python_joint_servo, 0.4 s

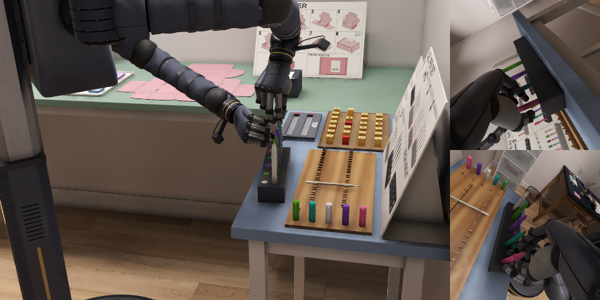R joints 91 22 -113 77 106 -104 -164, 496 -183 131, 0 0 -100, -79 -61 0, 20, tips 15 30 124, 24 65 125, 6 64 126, -10 40 66, -22 39 59. L joints 49 15 -90 81 -15 9 -15, 493 -182 67, 72 -64 -26, 67 75 0, 9, tips 15 -30 124, 15 -64 125, 6 -43 74, -10 -40 66, -21 -39 59. Torso joints 739. Base. Camera -205 -1308 615, 40 83 -39, 89 -45 -5
right.servo_j([1.592, 0.378, -1.969, 1.350, 1.854, -1.817, -2.861])
right.gripper.move(0.020)
right.move_thumb(0.015, 0.030, 0.124)
right.move_index(0.024, 0.065, 0.125)
right.move_middle(0.006, 0.064, 0.126)
right.move_ring(-0.010, 0.040, 0.066)
right.move_little(-0.022, 0.039, 0.059)
left.servo_j([0.861, 0.267, -1.574, 1.415, -0.270, 0.156, -0.267])
left.gripper.move(0.009)
left.move_thumb(0.015, -0.030, 0.124)
left.move_index(0.015, -0.064, 0.125)
left.move_middle(0.006, -0.043, 0.074)
left.move_ring(-0.010, -0.040, 0.066)
left.move_little(-0.021, -0.039, 0.059)
torso.move(0.739)
base.move(0.000, 0.000, 0.000)

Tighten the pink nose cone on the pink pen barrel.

right.move_thumb(0.015, 0.029, 0.124)
right.move_index(0.024, 0.064, 0.125)
right.move_little(-0.021, 0.039, 0.059)
left.gripper.move(0.000)
left.move_thumb(0.015, -0.036, 0.124)
left.move_index(0.016, -0.057, 0.125)
left.move_middle(0.006, -0.044, 0.074)
left.move_ring(-0.010, -0.040, 0.065)
left.move_little(-0.021, -0.040, 0.059)
